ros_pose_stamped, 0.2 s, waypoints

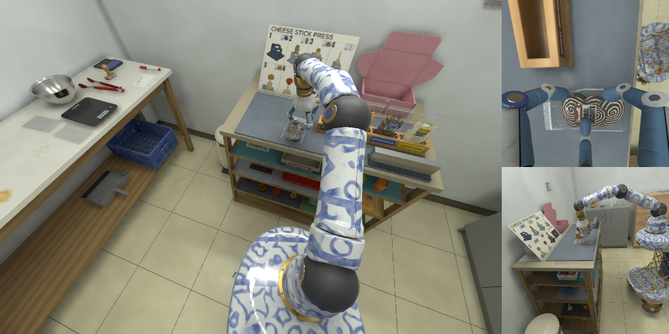R 654 -54 857, -7 -21 -97, -65 75 -12, 54, tips 0 -35 136, 30 17 136, -30 18 136. Base. Camera 12 154 1437, 58 2 -82, 4 -100 0
pose: {position: {x: 0.6544, y: -0.0540, z: 0.8575}, orientation: {x: 0.345, y: -0.932, z: 0.089, w: 0.069}}
gripper: {position: 0.0535}
thumb: {thumb_x: 0.0000, thumb_y: -0.0346, thumb_z: 0.1357}
index: {index_x: 0.0302, index_y: 0.0174, index_z: 0.1355}
middle: {middle_x: -0.0300, middle_y: 0.0176, middle_z: 0.1356}
base: {forward: 0.0000, left: 0.0000, turn_left: 0.000}

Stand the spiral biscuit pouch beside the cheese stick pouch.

pose: {position: {x: 0.6547, y: -0.0540, z: 0.8663}, orientation: {x: 0.345, y: -0.932, z: 0.088, w: 0.069}}
gripper: {position: 0.0541}
thumb: {thumb_x: 0.0000, thumb_y: -0.0344, thumb_z: 0.1356}
index: {index_x: 0.0304, index_y: 0.0176, index_z: 0.1356}
middle: {middle_x: -0.0303, middle_y: 0.0177, middle_z: 0.1357}
base: {forward: -0.0001, left: 0.0000, turn_left: 0.000}
